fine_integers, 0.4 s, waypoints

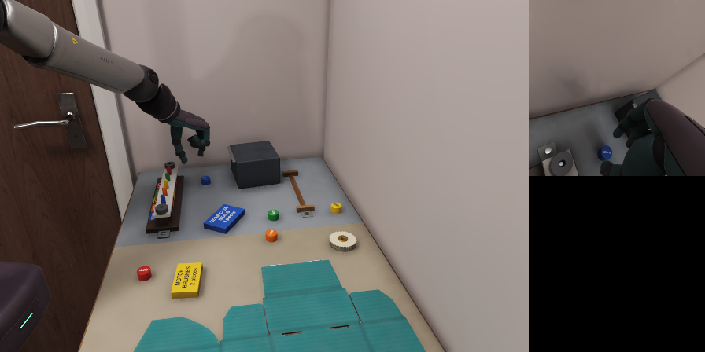R 259 590 81, 1 1 -100, 58 81 2, 20, tips 15 22 124, 15 71 125, 6 43 74, -10 40 66, -21 39 59. Base. Camera 605 -289 483, -16 88 -45, 99 17 -3
25911,58978,8103,9607,29863,252,2025,1470,2203,12445,1526,7134,12537,621,4322,7433,-976,3985,6612,-2145,3879,5927,0,0,0

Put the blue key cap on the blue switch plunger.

28731,59121,4614,9613,29934,16,2026,1485,2197,12442,1515,7129,12534,613,4328,7449,-980,3977,6614,-2119,3883,5931,5,-20,-3
